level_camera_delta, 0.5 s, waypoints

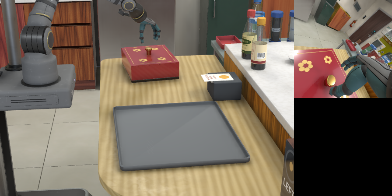R 1 596 2095, 2 100 3, 81 -3 58, 59, tips 13 3 104, 20 75 105, 5 75 105. Base. Camera 745, -1 39 92, 100 1 0

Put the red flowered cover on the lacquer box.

R500449500497500502501t500499500i500500500m500501500 B500500500
